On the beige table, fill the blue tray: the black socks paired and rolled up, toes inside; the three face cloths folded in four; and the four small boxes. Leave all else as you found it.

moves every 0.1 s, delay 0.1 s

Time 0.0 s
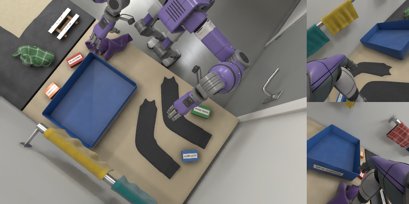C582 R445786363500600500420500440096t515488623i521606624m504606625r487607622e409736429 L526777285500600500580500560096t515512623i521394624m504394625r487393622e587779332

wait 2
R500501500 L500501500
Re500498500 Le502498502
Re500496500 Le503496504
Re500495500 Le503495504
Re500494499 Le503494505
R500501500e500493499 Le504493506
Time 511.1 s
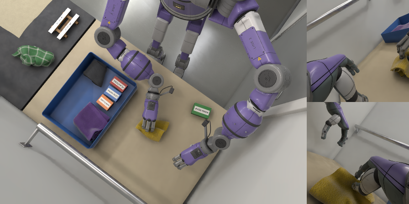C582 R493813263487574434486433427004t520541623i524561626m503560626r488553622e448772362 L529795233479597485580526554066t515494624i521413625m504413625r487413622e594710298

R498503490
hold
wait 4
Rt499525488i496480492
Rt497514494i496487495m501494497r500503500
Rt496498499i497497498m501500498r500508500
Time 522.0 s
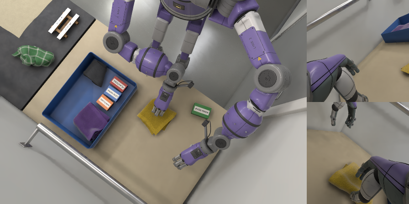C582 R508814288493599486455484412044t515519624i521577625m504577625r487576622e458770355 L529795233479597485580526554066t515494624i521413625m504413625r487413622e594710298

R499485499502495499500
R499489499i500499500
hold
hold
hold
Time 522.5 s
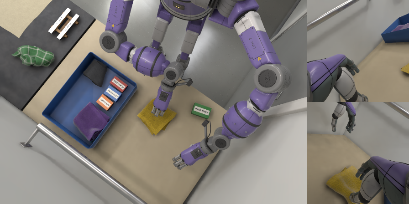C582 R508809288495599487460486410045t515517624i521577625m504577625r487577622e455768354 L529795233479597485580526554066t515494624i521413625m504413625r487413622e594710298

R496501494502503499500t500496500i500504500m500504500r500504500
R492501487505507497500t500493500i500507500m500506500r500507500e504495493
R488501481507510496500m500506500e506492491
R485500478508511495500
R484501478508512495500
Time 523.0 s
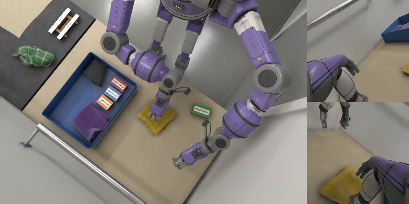C582 R504809282498600495449495414057t515511624i521583625m504583625r487584622e457766352 L529795233479597485580526554066t515494624i521413625m504413625r487413622e594710298

R484503477508513495500
R484505477508511494500
R485509480507509494500e508487488
R487515484505507496500e506486489
R490518488503505497500e506489492
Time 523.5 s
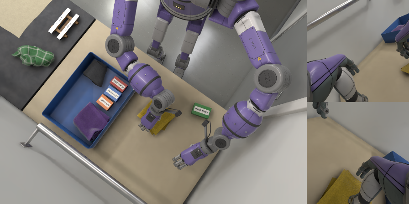C582 R496813271509599510433514427058t515510624i521583625m504583625r487584622e463761346 L529795233479597485580526554066t515494624i521413625m504413625r487413622e594710298

R494516493e504494496
R499512498e502498498
R500509500e501499498
R500506500500500500500e500498498
R500505500e500497498
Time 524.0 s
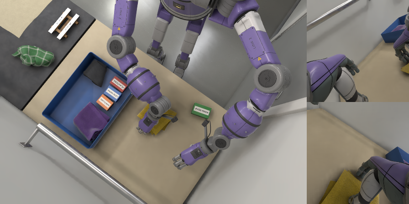C582 R494820268511599512432516429058t515510624i521583625m504583625r487584622e465757344 L529795233479597485580526554066t515494624i521413625m504413625r487413622e594710298

R500504500e499498499
Re499499499
hold
Rt501500500
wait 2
R500501500499500501500
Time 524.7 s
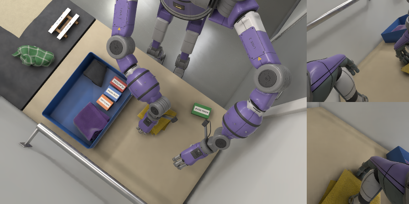C582 R494821268511599512432517429058t515510624i521583625m504583625r487584622e465757343 L529795233479597485580526554066t515494624i521413625m504413625r487413622e594710298

R501501500498500502500t500502500i500498500m500498500r500498500e499498499
R501501501t500505500i500497500m500499500r500494500e499497499
R501500501t500502500i500498500m500498500r500498500
R502501501501500499500t501503500i500499500r500495500
R502501502t501507500i500497500m500497500r500496500
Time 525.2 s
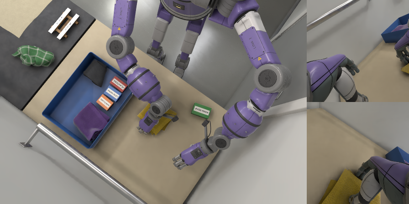C582 R495821269510599511431514429055t515512624i521581625m504582625r487580622e464756343 L529795233479597485580526554066t515494624i521413625m504413625r487413622e594710299

Rt500504500i500496500m500496500r500498500
R501501502i500497500m500498500r500497500
R502500502499500501500t501508499i500495499m500497499r500496500
R502500502498500501500t501512498i500493499m500496499
R502499502497500502500r500497500
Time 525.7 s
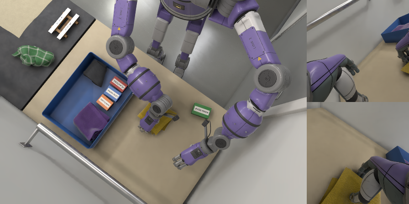C582 R496821270510599510431515429043t515518624i521576625m504578625r487575622e464756343 L529795233479597485580526554066t515494624i521413625m504413625r487413622e594710298

R502499502497500503500t501509499i500495500m500496500r500497500
R502499502496500504500t500507500i500496500m500496500r500496500
R502499502496500504500i500496500r500496500
R502499502496500504500t500506500i500496500m500496500r500496500
R502499502496500504500t500506499i500495500m500496500r500496500
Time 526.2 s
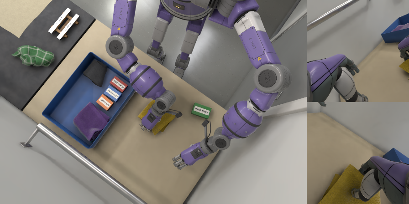C582 R497820271504600504431506428027t515529623i521569625m504572625r487570622e463757344 L529795233479597485580526554066t515494624i521413625m504413625r487413622e594710298

Rt501506499m500496500r500496500
Rt500504499i500496499m500496500r500495500
Rt500501500i500498500
Rt500499500i500499500r500497500
Rr500498499
Rt500499500r500498499
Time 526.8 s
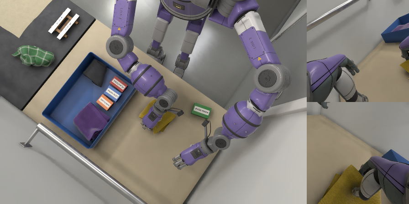C582 R497820271501600501431502428020t515531623i521565625m504567625r487564622e463758344 L529795233479597485580526554066t515494624i521413625m504413625r487413622e594710298

R501501501499500501500t500499500i500500501
R502500502t500496501i500501500m500501500r500503500
R502500502499500502500t500500501i500499500m500500501r501500500
R502500502498500502500t501509498i500494498m500497499r500499500
R503501503498500502500t502520494i499489497m500494498r500497500
R502501503498500502500t503528489i499484495m500491497r500497500
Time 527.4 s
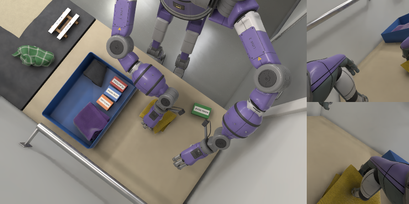C582 R498820271499600499431499428020t515530624i521564625m504566625r488563622e464758344 L529795233479597485580526554066t515494624i521413625m504413625r487413622e594710298

R502500502i499486495
R502500502499501501500i500486495m500493498r500497500
Rt503523490i500485495
R501501501m501493498r500497500
Rt503523490i499484495
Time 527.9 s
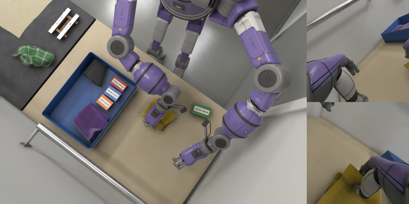C582 R499820273497600496430495428009t515537622i521561624m504562624r487561622e464759344 L529795233479597485580526554066t515494624i521413625m504413625r487413622e594710298

Rt503524489m501492497r500497500
Ri499483494m500492497
Rt503525489m500492497r500497499
Rm500492497r500497499
Ri498483494
Rm500492497
Rt503526489
Ri499482493m500491497
Rr500497500
Rt503527488
R500499500i500481493m501491496
R500496501
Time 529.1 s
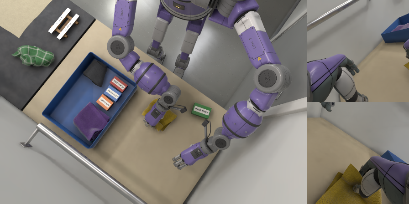C582 R499820273497600496430495428008t515537623i520561625m504560625r487557622e464759344 L529795233479597485580526554066t515494624i521413625m504413625r487413622e594710298

R501492502r501497499
R502489502m500490496
R502487502
R502487502500499500500t503528487e495493497
R502487502i499481492
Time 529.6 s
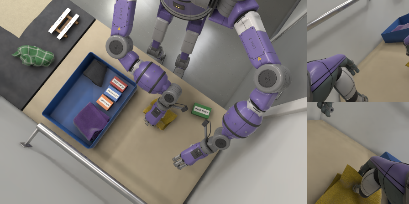C582 R499816273497600496430495429008t516537623i521560626m504560625r488556622e463757344 L529795233479597485580526554066t515494624i521413625m504413625r487413622e594710298

R502487503
R503487503500499500500
R503487503
R502489502
R501493502r500498499
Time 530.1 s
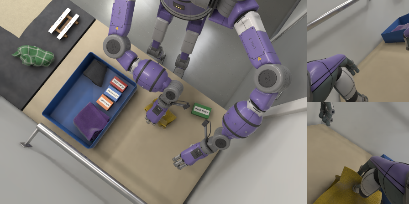C582 R501808275497600496432495427007t516537623i523560625m503560625r488556622e461755343 L529795233479597485580526554066t515494624i521413625m504413625r487413622e594710298

R501496501
hold
hold
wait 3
R501500501t502525489i497483494m501492497r500499500
R501500502t501513495i498491497m501496498r500502500
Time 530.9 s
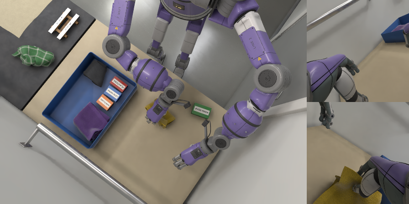C582 R501806276497600496431495427007t516537623i523560625m503560625r487555622e460754343 L529795233479597485580526554066t515494624i521413625m504413625r487413622e594710298

R501500502t500499500i499499499m501501500r500506500
Rt500495501i500502500m501503500r500507499
Rt499495501i500502500r500506499
Rr500503500
Rt500498500i500501500r500501500
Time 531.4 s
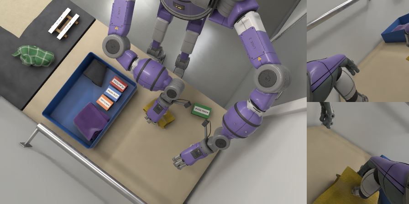C582 R501806276497600496432495427017t515531625i521563626m504563625r487563621e460754343 L529795233479597485580526554066t515494624i521413625m504413625r487413622e594710298

hold
Rt500500499i500499500
hold
Rt500502500
Rt500502500
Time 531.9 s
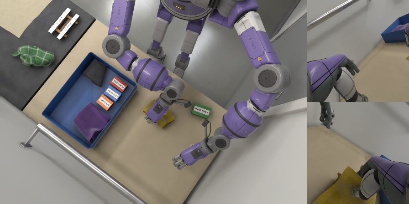C582 R501806276497600496431495427018t515529624i521562626m504563625r487563621e460754343 L529795233479597485580526554066t515494624i521413625m504413625r487413622e594710298

Ri500497499r500496500
Rt501507498i499494498m500497499r500493500
Rt501506498
Rt500504499i500497500m500498500
Ri500498500
Rr500499500
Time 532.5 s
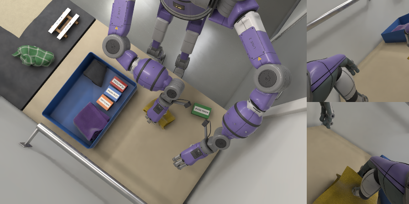C582 R502806276497600496432495427014t515532624i521560625m504561625r487557621e460754343 L529795233479597485580526554066t515494624i521413625m504413625r487413622e594710298

Rt500502500r500499500
Rr500498500
Rt500502500
hold
Rt500502500
hold
Rt500501500i500499500r500501500
R499500499t500502500i501500500r500503500
R498500498t500497500i500506500m500505500r500511500
R498500497t500496500i500507500m500506500r500511500
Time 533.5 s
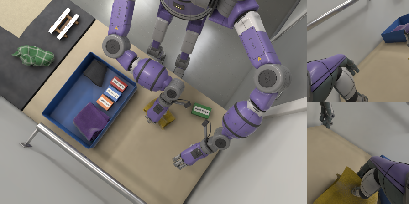C582 R501806276497600496432495427015t515531625i521560626m504561625r487557622e460754343 L529795233479597485580526554066t515494624i521413625m504413625r487413622e594710298

Rt500495499i499507500r500509500
hold
R500500500t500499500i500501500r500502500
hold
hold
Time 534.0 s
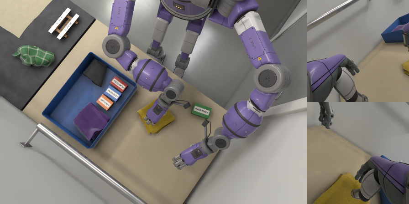C582 R501806275497600496431495427027t515526624i521568626m504567625r487568622e460754343 L529795233479597485580526554066t515494624i521413625m504413625r487413622e594710298

hold
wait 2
R497502499501501499500t500497500i500503500m500503500r500503500
R494504497502502498500t500492500i500508500m500509500r500509500
R491506495503503496500t500486500i500513500m500514500r500511500
R489507493504504495500t501487500i500513500m500513500r500512500
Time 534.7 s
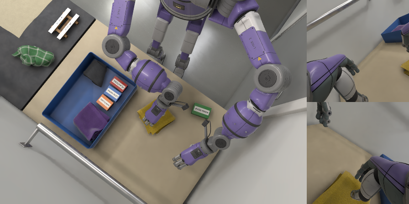C582 R499807274499600498430498429036t515521625i521572626m504572625r487573622e460754343 L529795233479597485580526554066t515494624i521413625m504413625r487413622e594710298

R489507493504505495500r500508500
R489507493504505496500r500505500
R489508493505505496500
R489508493504504496500e502496498
R492510495503503497500e501496498
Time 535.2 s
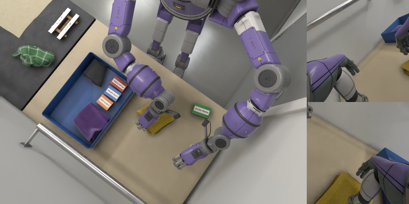C582 R494812271508599507424510436058t515511625i521583626m504583625r487584622e461754343 L529795233479597485580526554066t515494624i521413625m504413625r487413622e594710298

R495512497502502498500e501498499
R498514499e502500499
R499512499e502500500
R500510500e502501500
R500508500
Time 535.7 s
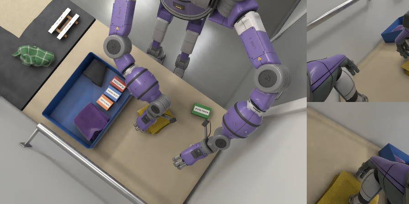C582 R492818270510599509423514438058t515511625i521583626m504583625r487584622e462753342 L529795233479597485580526554066t515494624i521413625m504413625r487413622e594710298

R500506500
R500506500
R500505500
R500504500
Rt499500500
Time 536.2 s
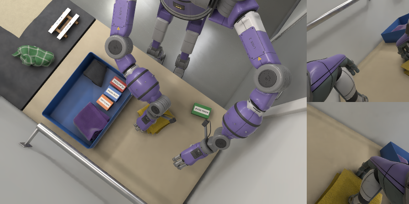C582 R492821270510599509423514438058t515511625i521583626m504583625r487584622e463755342 L529795233479597485580526554066t515494624i521413625m504413625r487413622e594710298

hold
hold
R501501501500500499500t500502500i500499500m500499500r500495500
Rt500507500i500497500m500498500r500494500
R501501501501500499500t501511499i500494500m500497500
R502500501t500512498i500493499m500496499r500497500
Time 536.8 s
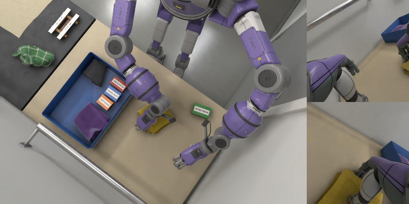C582 R492821270512599509423515438053t515513625i521582626m504582625r487579622e463755342 L529795233479597485580526554066t515494624i521413625m504413625r487413622e594710298

R502500501t500511498i500493499m500495499r500497500
R501500501500500499500t500509498i500494499m500494499r500495500
R501501502501500499500t501507500i500495500m500495500r500495500
R501501502501500499500t501507500i500496500m500496500r500495500
Rt500506500i500496500m500496500r500496500
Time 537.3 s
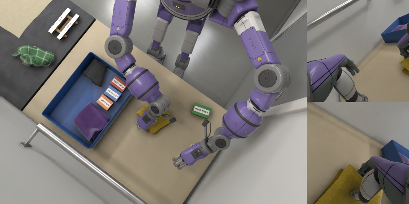C582 R493821271513599511424517438033t516526623i521572625m504574624r487573622e463755343 L529795233479597485580526554066t515494624i521413625m504413625r487413622e594710298

R501500501t500506499i500495499m500496500r500495500
R502500501499500502500t500506499m500496500r500495500
R502499502497500503500i500496500m500496500
R503499502497500504500t500505499i500497500r500497500
R502499502497501505500t500505499i500496500m500497500r500497500
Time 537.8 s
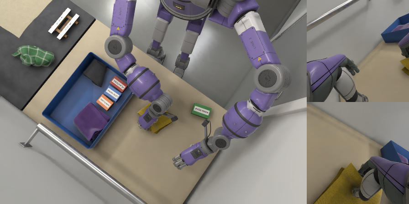C582 R494821272511599508423514437022t516531623i521567624m504568624r487567622e463755343 L529795233479597485580526554066t515494624i521413625m504413625r487413622e594710298

R503499502496500505500t500505499m500497500r500497500
R503499502495500505500t501505499i500497500r500497500
Rm500498500r500497500
Rt500501500i500499500
Rt500499501r500498500
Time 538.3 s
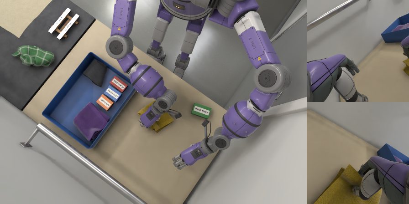C582 R495820272504600502422504437016t515534623i521564625m504565624r487563622e463756343 L529795233479597485580526554066t515494624i521413625m504413625r487413622e594710298

Rt500498501i500501500r500498500
Rt500498501
Rt500498501
Rt500497501
Rm500500501
hold
Rr500499499
hold
R501500501500500501500
R502500502498500502500i500500501r500501500
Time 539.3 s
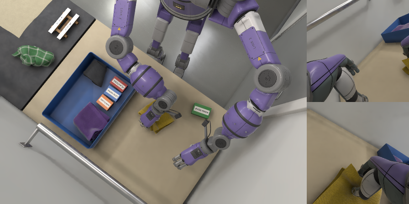C582 R495820272504600503422504437019t515531624i521565625m504565625r487561621e463756343 L529795233479597485580526554066t515494624i521413625m504413625r487413622e594710298

R503500502497500504500t500500501i500499501m500498500r500502500
R503500502497500505500i500501500m500499500r500501500
R504500502497500504500t500510497i500494498m500496498r500498500
R503501503t502521492i499488496m500492497r500496500
R502501502499500501500t503528489i499484495m500491497
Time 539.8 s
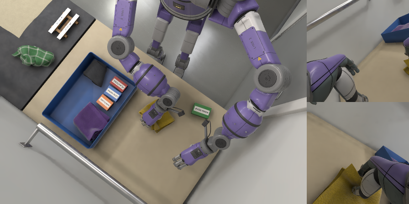C582 R496820273497600498422496437013t515535623i521564625m504562625r487561622e465757343 L529795233479597485580526554066t515494624i521413625m504413625r487413622e594710298

Rt503525489i499486495
R500500500m500493498
Rr500498500
Rt504523489i500486495m500492497
Rt504524489
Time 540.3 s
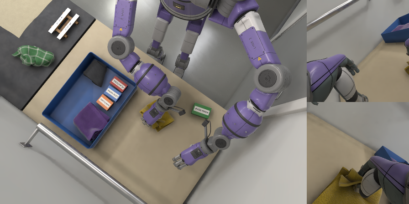C582 R496820274497600497422496437006t515539622i520561624m504560624r487559622e465757343 L529795233479597485580526554066t515494624i521413625m504413625r487413622e594710298

hold
Ri500485495m500491497r500498500
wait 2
Rt503525489r501498499
Rt503525488i499485494
R501500500m501491496
R501497501i499484494
R502493502
R502490502500500501500
R502487502
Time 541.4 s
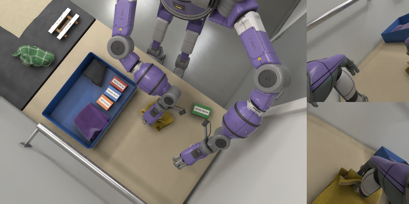C582 R497818274497600497422496437005t516539623i521560624m504559625r488557622e464757343 L529795233479597485580526554066t515494624i521413625m504413625r487413622e594710298

R503486502499499500500e496492497
R502486502
R501486501500499500500
R501487501501499500500
R501486501501498500500
